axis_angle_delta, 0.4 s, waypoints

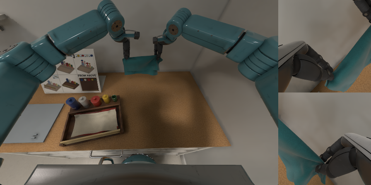R 653 -108 1052, 0 0 -100, 98 21 0, 0, tips 16 37 125, 23 49 125, 3 45 125. L 630 69 1075, 1 0 -100, -100 7 -1, 0, tips 16 -38 126, 22 -50 126, 3 -45 125. Base. Head 0 52. Camera 143 0 1358, 62 0 -79, 0 -100 0

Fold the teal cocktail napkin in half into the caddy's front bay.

right position: 0.0 0.0 0.0; rotation: 0.10 0.04 -0.99 0.3; thumb: 0.2 2.7 -1.1; index: -0.4 -1.7 -0.8; middle: 0.2 -0.8 -0.5
left position: 0.0 0.0 0.0; rotation: 0.27 0.63 -0.72 0.4; thumb: 0.2 -3.4 -1.4; index: -0.3 1.9 -0.9; middle: 0.2 0.7 -0.4
base: -0.8 0.7 0.0
head: -0.1 0.0
